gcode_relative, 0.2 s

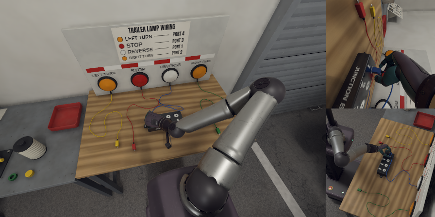R 484 102 75, 77 -11 -63, 21 97 8, 16, tips 15 25 125, 15 69 126, 6 44 74, -10 40 66, -22 39 60. Base. Camera 16 137 758, 60 -13 -79, -21 -98 0

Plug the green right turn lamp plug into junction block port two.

G91 G1 X-20.7 Y-11.6 Z15.7 A0.0 B0.0 C0.0 S16.1
